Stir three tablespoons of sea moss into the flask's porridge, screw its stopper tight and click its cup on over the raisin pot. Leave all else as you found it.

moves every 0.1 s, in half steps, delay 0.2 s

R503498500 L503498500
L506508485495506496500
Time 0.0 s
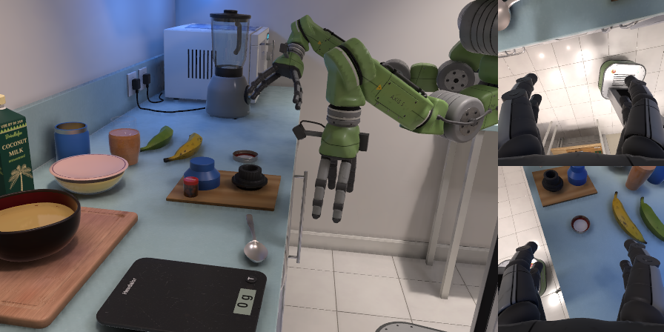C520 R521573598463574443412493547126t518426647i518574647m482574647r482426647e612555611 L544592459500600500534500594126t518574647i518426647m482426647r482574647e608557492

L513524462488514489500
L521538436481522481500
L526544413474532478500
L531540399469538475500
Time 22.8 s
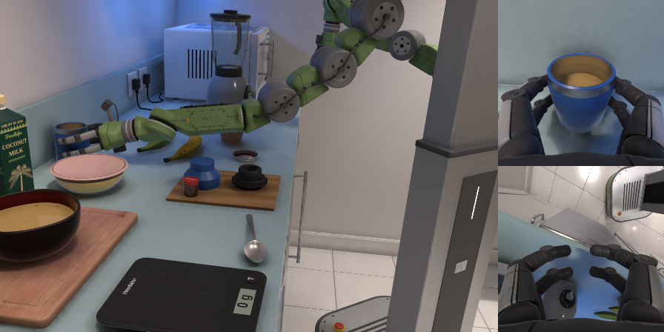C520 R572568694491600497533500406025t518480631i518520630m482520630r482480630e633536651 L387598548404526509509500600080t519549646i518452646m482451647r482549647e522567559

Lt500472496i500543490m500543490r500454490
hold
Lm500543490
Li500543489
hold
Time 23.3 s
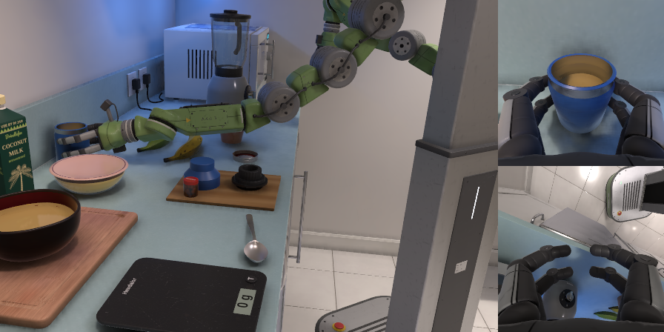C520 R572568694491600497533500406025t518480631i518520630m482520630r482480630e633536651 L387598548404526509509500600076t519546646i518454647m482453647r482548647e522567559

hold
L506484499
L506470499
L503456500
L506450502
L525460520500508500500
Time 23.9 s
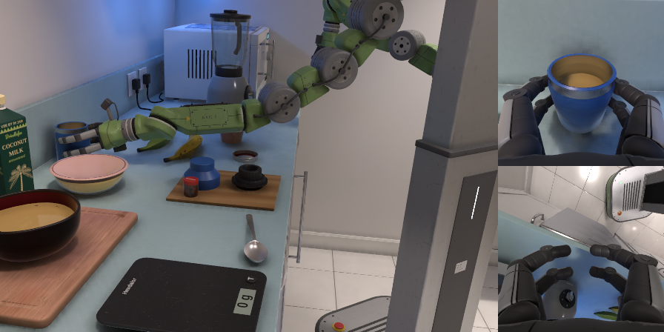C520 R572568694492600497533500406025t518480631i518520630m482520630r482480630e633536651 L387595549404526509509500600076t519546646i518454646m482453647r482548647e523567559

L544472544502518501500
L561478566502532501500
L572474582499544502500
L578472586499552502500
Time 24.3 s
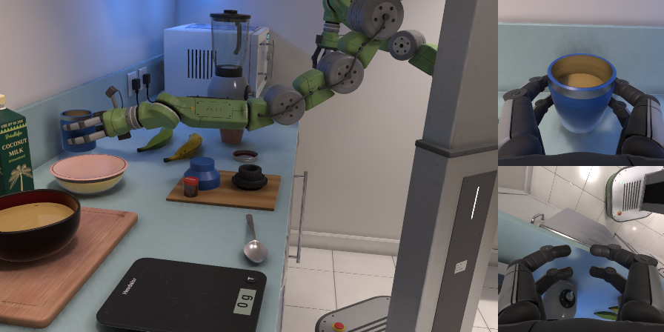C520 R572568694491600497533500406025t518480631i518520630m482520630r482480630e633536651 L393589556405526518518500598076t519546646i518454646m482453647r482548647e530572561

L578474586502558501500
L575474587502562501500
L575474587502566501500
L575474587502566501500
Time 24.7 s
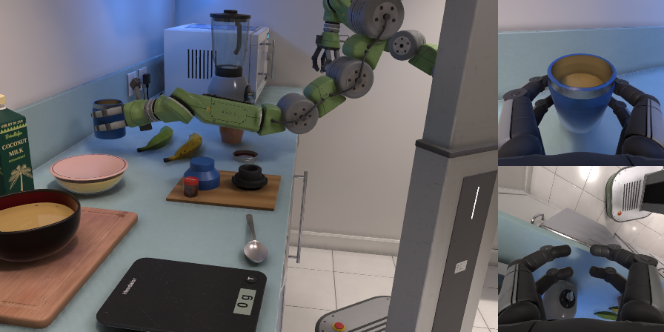C520 R572568694491600497533500406025t518480631i518520630m482520630r482480630e633535651 L410585576419527552554500584076t519546646i518454646m482453647r482548647e536575561

L574474586502564501500
L576472590502562501500
L576474590502558501500
L576474592502550501500
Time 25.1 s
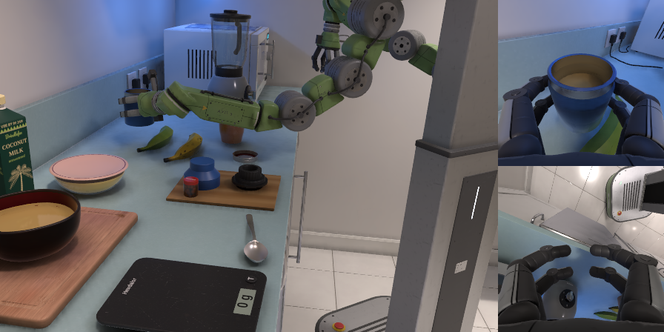C520 R572568694491600497533500406025t518480631i518520630m482520630r482480630e633536651 L424581593447526581584500555076t519546646i518454646m482453647r482548647e533572560

L577474591500542500500
L579474592500528500500
L579474592502514501500
L582474591
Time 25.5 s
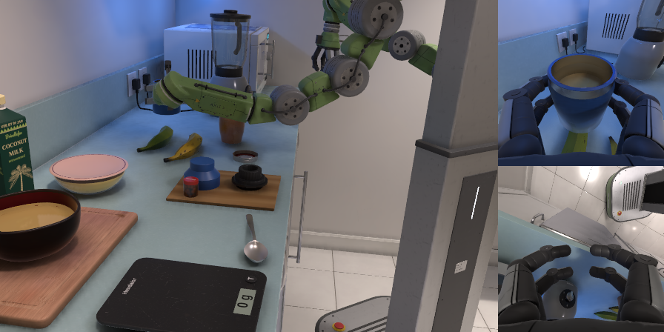C520 R572568694491600497533500406025t518480631i518520630m482520630r482480630e633536651 L441577614480527594598500521076t519546646i518454646m482453647r482548647e530570565

R504498498500500500500 L580474588
L566478573
L549484555e529520518
L533488536
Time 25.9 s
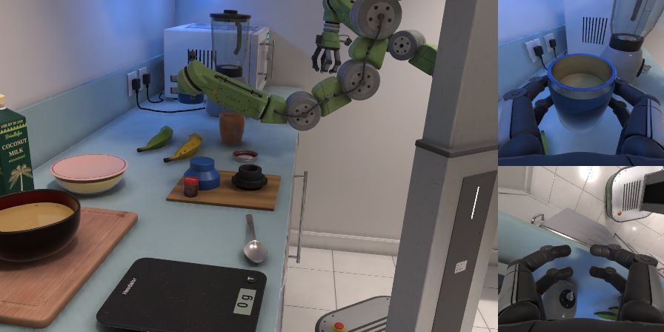C520 R572568695492600497533500406025t518480631i518520630m482520630r482480630e633535651 L458573634485527595599501516076t519546646i518454646m482453647r482548647e542576573

L522490521
R504498498 L513492509
L509496501
hold
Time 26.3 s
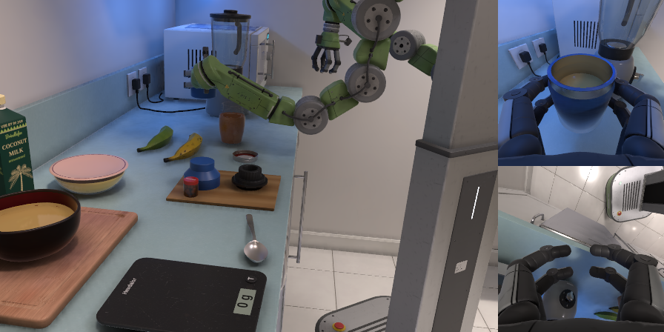C520 R572568694492600497533500406025t518480631i518520630m482520630r482480630e632535651 L465571644485526595599500515076t519546646i518454646m482453647r482548647e547579576

hold
hold
B498502507
B494506518
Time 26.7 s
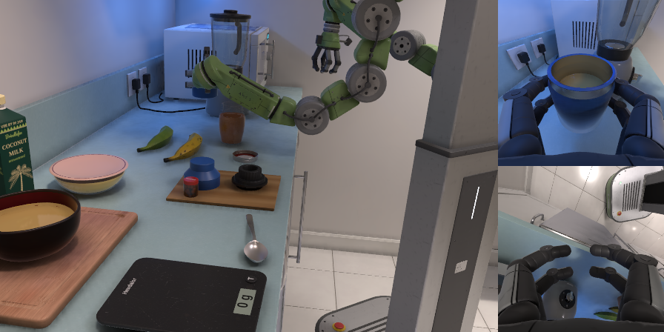C520 R572568694492600497533500406025t518480631i518520630m482520630r482480630e633536651 L466571644485526595599500515076t519546646i518454646m482453647r482548647e547580576

B490510531
B487513543
B483516553
B480519561
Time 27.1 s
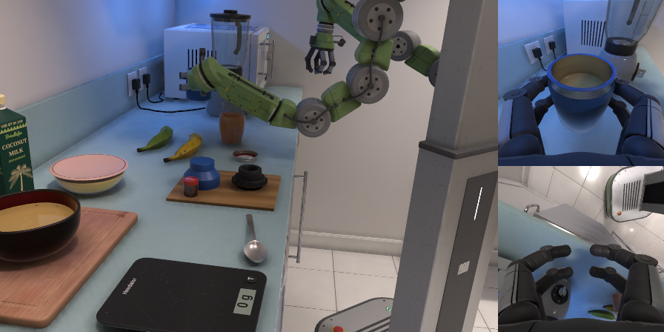C520 R564568687492600496539500408025t518480631i518520630m482520630r482480630e628536647 L461571629479526594598500522076t519546646i518454646m482453647r482548647e547580568

B478521567
B477522572
B476522574
B475522575
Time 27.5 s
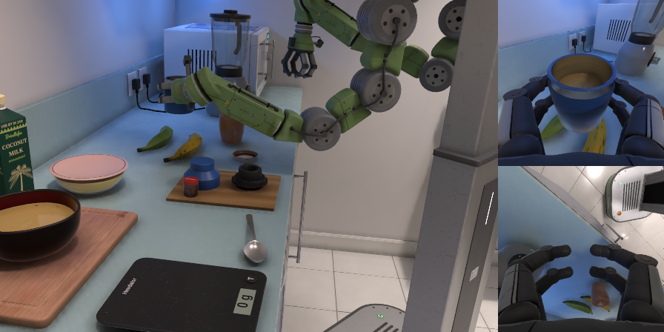C520 R541568657493600495556500417025t518480631i518520630m482520630r482480630e613535633 L451571581461526588592500540076t519546646i518454646m482453647r482548647e548580541

B476522572
B479520567
B481518559
B484515550
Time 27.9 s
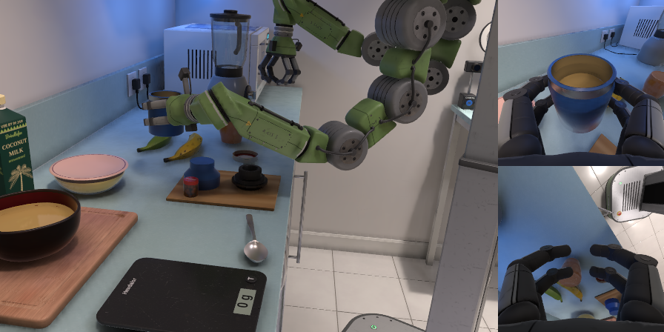C520 R523568620494600494573500432025t518480631i518520630m482520630r482480630e598536612 L453571525442526577580500560076t519546646i518454646m482453647r482548647e556580508

B487512540
B491509529
B495505516
B499502507
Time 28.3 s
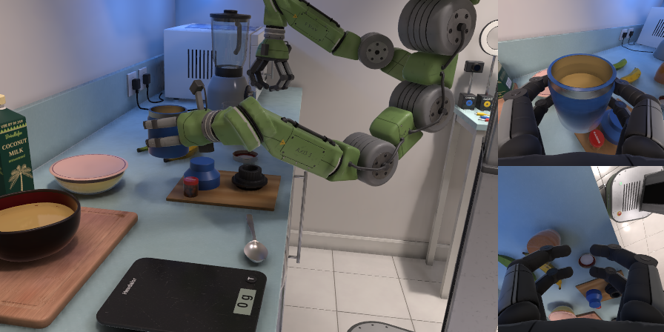C520 R516568593495600493583500444025t518480631i518520630m482520630r482480630e590536594 L461571489431526568570500571076t519546646i518454646m482453647r482548647e567580484

B500504510
B500510522
B499516536
B498522548
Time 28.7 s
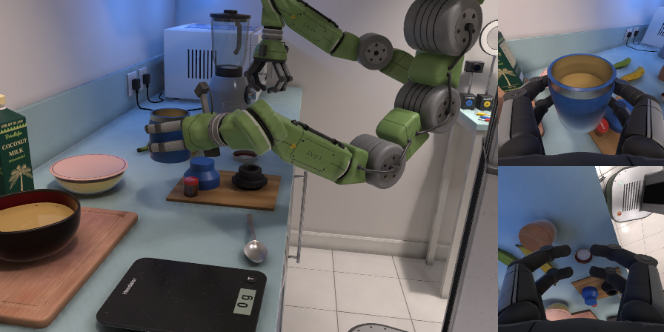C520 R514568589495600492584500447025t518480631i518520630m482520630r482480630e589536592 L462570484429526565568501573076t519546646i518454646m482453647r482548647e568580481

B497526557
B497529564
B497531570
B497532574
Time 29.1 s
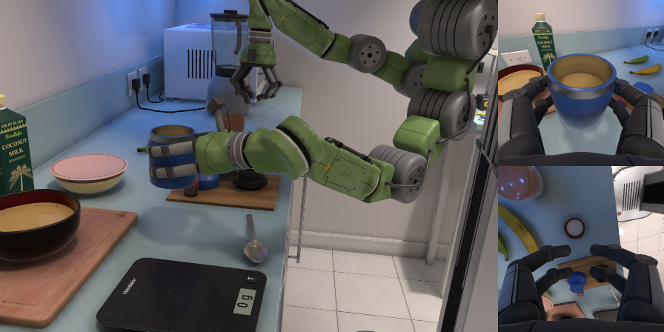C520 R505568559497600492592500460025t518480631i518520630m482520630r482480630e580536577 L470571446420526554556500583076t519546646i518454646m482453647r482548647e574580464

B496532574
B496532573
B496531569
B497527562
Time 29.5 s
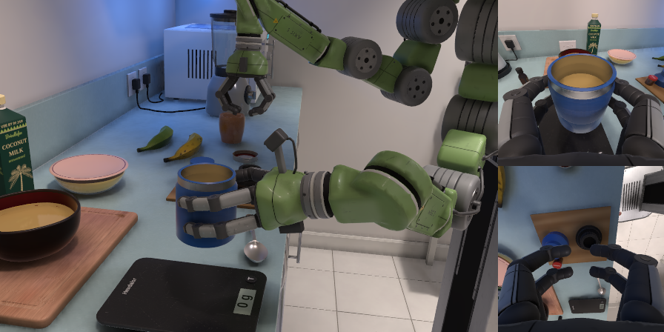C520 R500568515499600491598500482025t518480631i518520630m482520630r482480630e569536550 L491571398410526535536500593076t519546646i518454646m482453647r482548647e588580438

B498524554
B498520545
B499515533
B500509521
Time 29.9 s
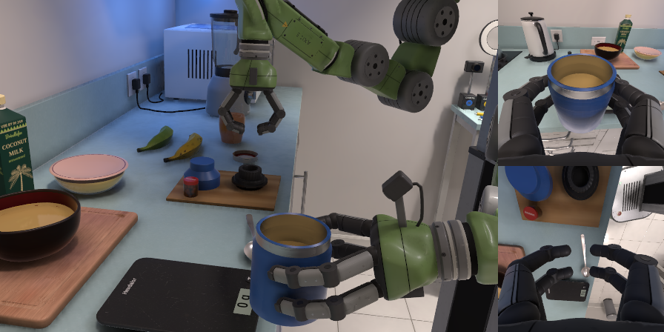C520 R503568478500600492600500500025t518480631i518520630m482520630r482480630e565536524 L516571361405526517518500598076t519546646i518454646m482453647r482548647e605580419

B500503509
hold
hold
hold
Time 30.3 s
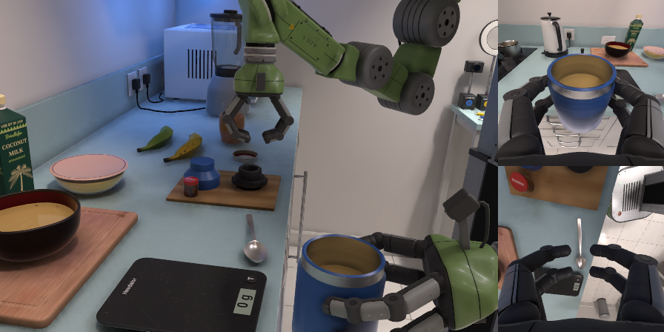C520 R505568469500600492600500506025t518480631i518520630m482520630r482480630e564536515 L524571352404526512513500599076t519546646i518454646m482453647r482548647e612580413

hold
hold
R502528501 L488498526500506500500
R502560504 L471498558500516500500
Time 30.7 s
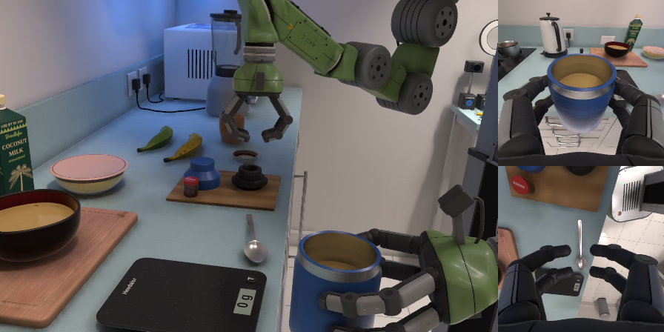C520 R505568469500600491600500505025t518480631i518520630m482520630r482480630e564536515 L524571353404526512513500599076t519546646i518454646m482453647r482548647e612580413

R500588507e506558505 L456500584500526500500e490498503
R499600504500498500500e510556507 L448500596499536502500e474492501
R500588503e504530501 L446502599499544502500e463490490
R502566501 L447502597500546500500
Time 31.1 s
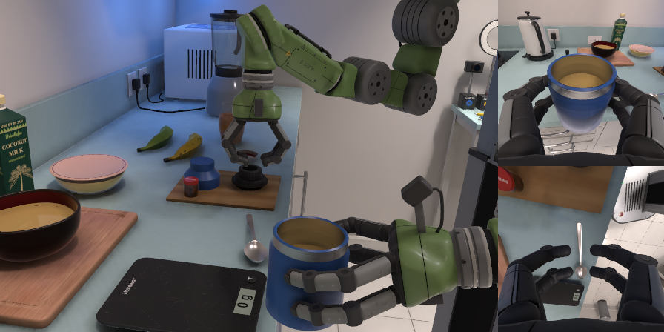C520 R505583469501600492600500506025t518480631i518520630m482520630r482480630e565544516 L517572366407526526527500596076t519546646i518454646m482453647r482548647e610580415

R503544500 L445502596500544500500
R503528502 L448502596500542500500
R504512505 L457500583500534500500
Re495522496 L469500564500522500500e478488496
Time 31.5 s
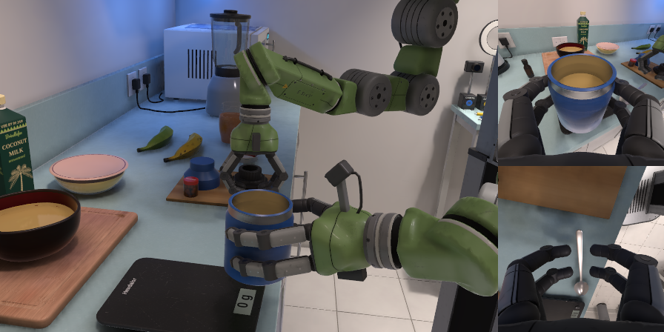C520 R505597469501600492600500506025t518480631i518520630m482520630r482480630e567552517 L502573391423526558561500580076t519546646i518454646m482453647r482548647e598576412

L478498544499512502500
L487496528499506502500
R502496501 L496494512
hold
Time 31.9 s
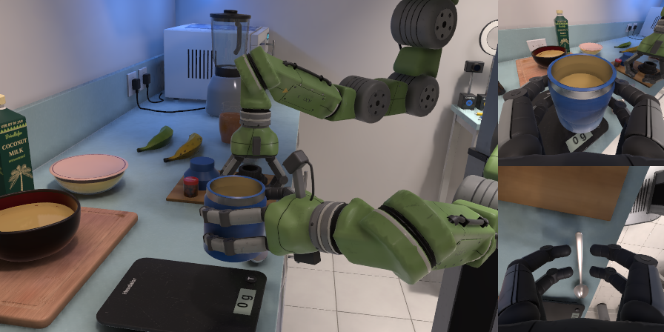C520 R505598469501600492600500506025t518480631i518520630m482520630r482480630e567554517 L497574401430526567569501572076t519546646i518454646m482453647r482548647e594574413

L503496502
hold
hold
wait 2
R502512497
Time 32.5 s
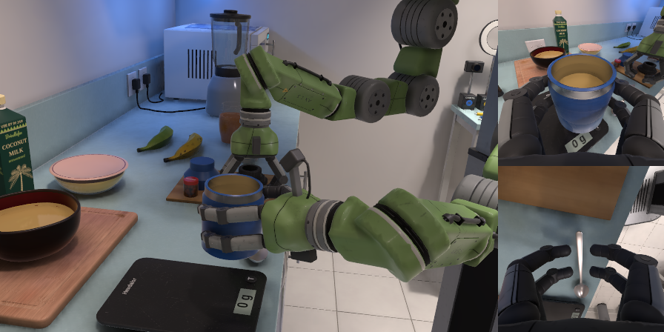C520 R505598469501600492600500506025t518480631i518520630m482520630r482480630e567554517 L497574401430526567569501572076t519546646i518454646m482453647r482548647e594575413

R501526488
R501540481499498502500
R501546481
R502540487
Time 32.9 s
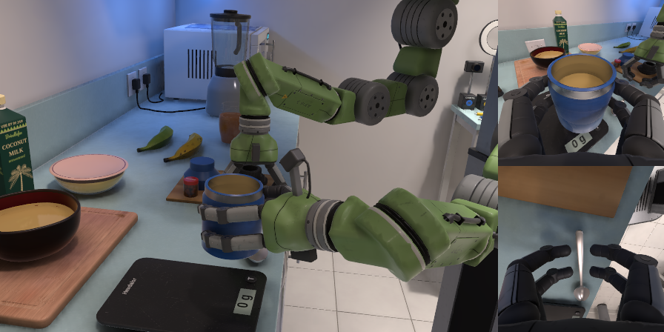C520 R505602467501600492600500507025t518480631i518520630m482520630r482480630e566556516 L497574401430526567569501572076t519546646i518454646m482453647r482548647e594575413

R503530492
R504520498
R502512501
R502506501
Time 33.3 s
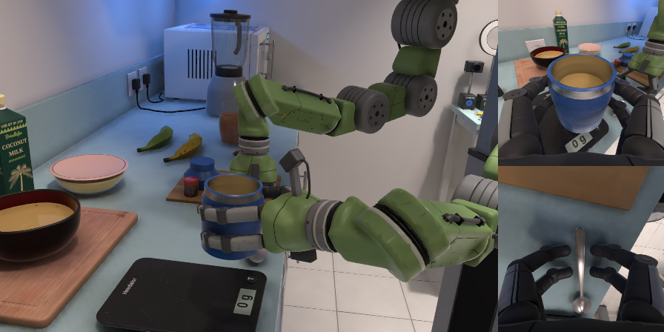C520 R505611464501600492600500507025t518480631i518520630m482520630r482480630e566560515 L496574401430526567569501572076t519546646i518454646m482453647r482548647e594575413

R503506502
Rt500499501i500501501
R503506502
Ri500501502
hold
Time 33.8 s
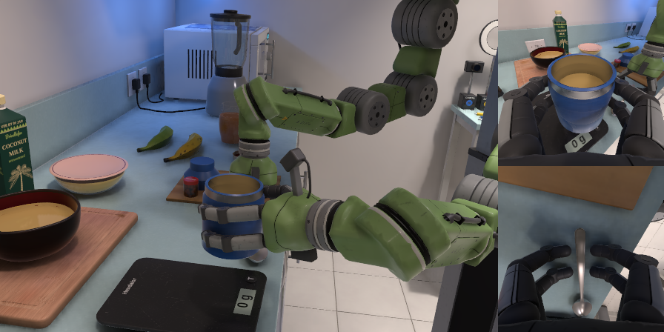C520 R505611463500600492600501507024t518480630i518520629m482520630r482480630e566561514 L497574401430526567569501572076t519546646i518454646m482453647r482548647e594575413

Rt500502501i500499502m500498500r500502500
Rt500504501i500496501m500495500r500505500
hold
Rt500503501i500496501m500495500r500505500
Rt500502501i500496501m500495500r500505500
Rt500502501m500495500r500505500 L502496504
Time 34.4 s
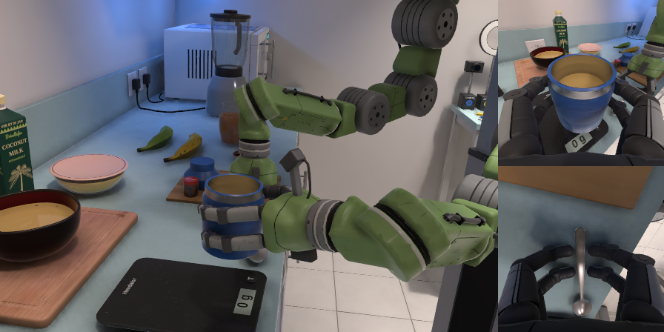C520 R505611463500600492600501507017t518484630i518517629m482516630r482484630e566561514 L497574401430526567569501572076t519546646i518454646m482453647r482548647e594575413

Rt500502501i500496501m500495500r500505500
Rt500503501i500496501m500500501r500500501
Rt500503501i500496501m500501500r500499500
Rt500503501i500501501
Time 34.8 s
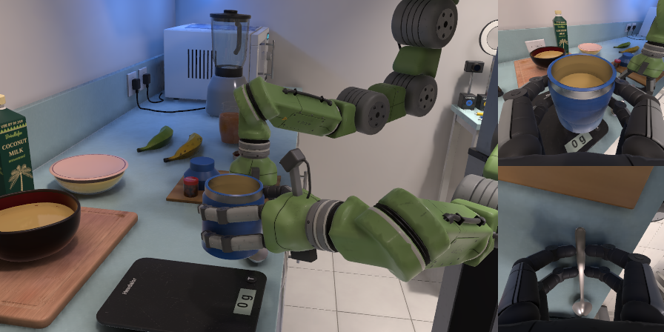C520 R505611463500600491600501507009t518487630i518512630m482512631r482488631e566561514 L497574402430526567569501572076t519546646i518454646m482453647r482548647e594575413

Rt500502499i500496498m500493497r500507497
Ri500495498m500493497r500507497
Ri500494498
hold
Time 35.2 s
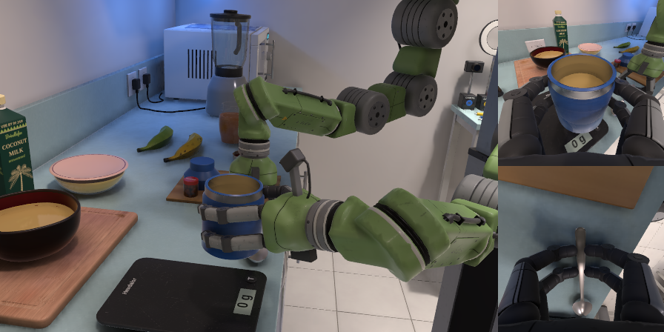C520 R505611463500600492600501507008t518488630i518512630m482511630r482489630e566561514 L497574401430526567569501572076t519546646i518454646m482453647r482548647e594575413

hold
R500480517497518500500 L504482528498508499500
R496450536494540501500 L505470558498516499500
R489424559492562501500 L507468589500520500500
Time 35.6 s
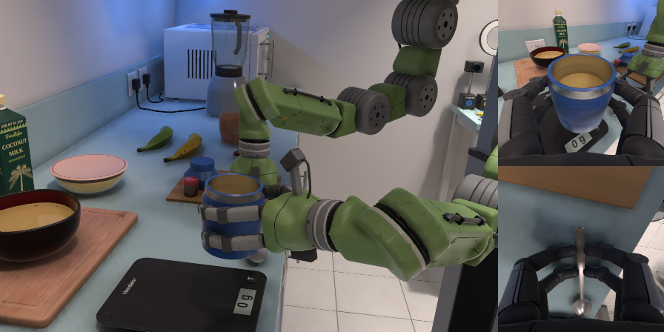C520 R505611464500600491600501505008t518488630i518511630m482510630r482489630e566561514 L497574402431526567570501572076t519546646i518454646m482453647r482548647e594575413

R486414577490578500500 L511472611500522500500
R483414589488584499500 L511478617500522500500
R480420592486584499500e508478540 L511486617500522500500e496500519
R479426594484584498500t500503498i500497498m500497499 L510492616500522500500
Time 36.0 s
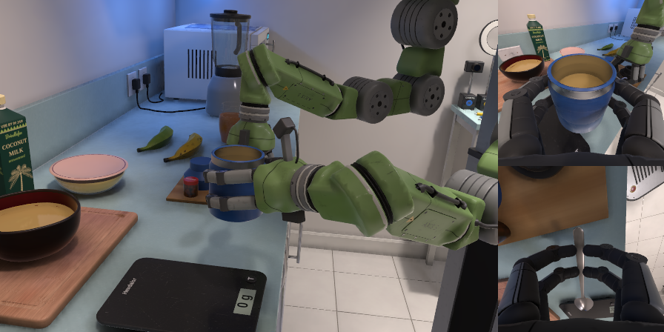C520 R501595477493599486590500456007t518487630i518510630m482510630r482490631e570556521 L498568423442527577580500560076t519546646i518454646m482453647r482548647e593575419

R479434594484582495500 L509496617500522500500
R479440594482580494500 L510498616502520501500e496516536
R478440595479580495500 L511498617502520501500
R478442598477580494500 L510502619500520500500
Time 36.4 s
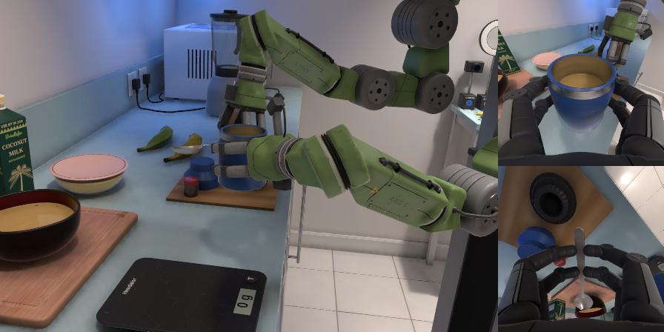C520 R496579497485597481547490412007t518488630i518511630m482510630r482490631e573550531 L500567449455527585589500547076t519546646i518454646m482453647r482548647e593576427

R479446601476580492500 L510504619500518500500
R476446604473582490500 L511504617500518500500
R476446604471582489500 L511504614500516500500
R476448604469582488500 L510506616500516500500
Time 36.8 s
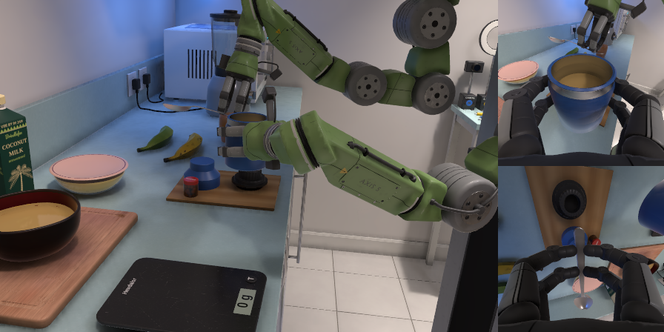C520 R490567518476594475487472405007t518488630i518511630m482510630r482490631e571549538 L502568475468527591594500534076t519546646i518454646m482453647r482548647e592579436

R476450604467584488500e469494547 L510508616500516500500e491496519
R476452604465582487500e469492549 L510510616500516500500
R478454602463580486500e475480551 L511512614500514500500
R478456602460580483500e481470553 L511512614502514501500
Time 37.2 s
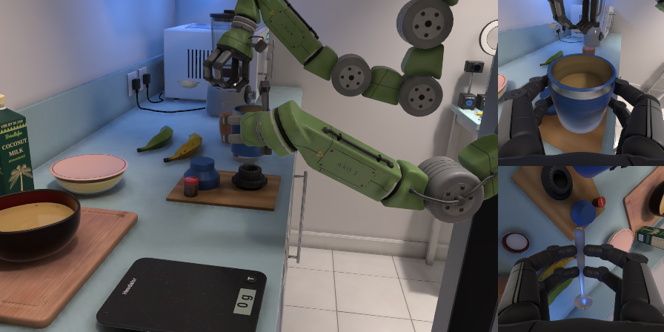C520 R483556541468590470432456441007t518488630i518511630m482510630r482490631e565546548 L503570501479527594598500521076t519546646i518454646m482453647r482548647e590578443

R479458601457580484500e486464554 L511512614502512501500e476500540
R481460598457578484500e488462551 L509514613500510500500e475500541
R481466595457576481500e488464551 L511516611500510500500e476494544
R479468591455574480500e488464551 L511514611502508501500e476486547
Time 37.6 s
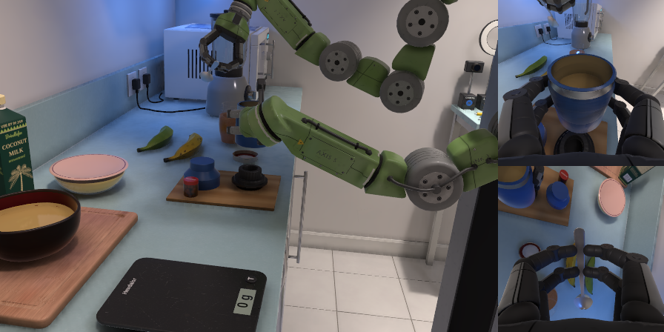C520 R477546567459583463409461514007t518488630i518511630m482510630r482490631e561537563 L506575530490527596599499510076t519546646i518454646m482453647r482548647e585577454

R482474583454572482500 L511522611500506500500e479486549
R487482565460560483500 L511524611499502502500e482486551
R494490543469544488500 L512524610
R496496522480530493500 L511528607
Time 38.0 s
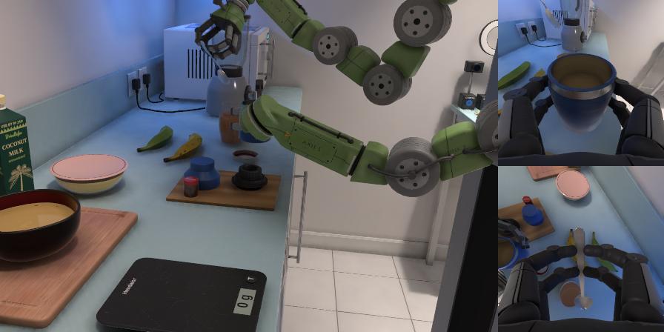C520 R472541585451577460426489567007t518488630i518511630m482510630r482490631e559529573 L507580556496527596600500505076t519546646i518454646m482453647r482548647e581574465

R499498512489518495500 L510532601
R502498504494508498500 L509532583
L507528559
L504522535
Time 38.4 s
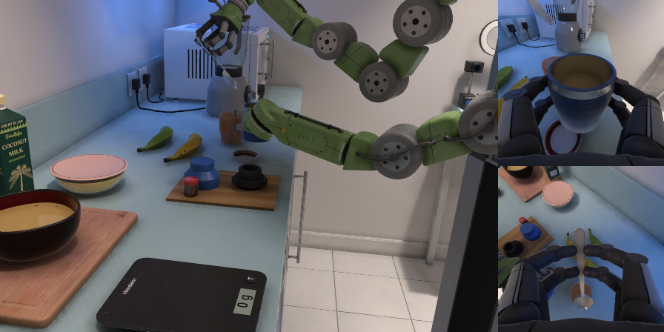C520 R470540590449575459437500578007t518488630i518511630m482510630r482490631e559528575 L509586576496527596600500505076t519546646i518454646m482453647r482548647e578571474

L503514520
Ri500495498 L503506507
hold
hold
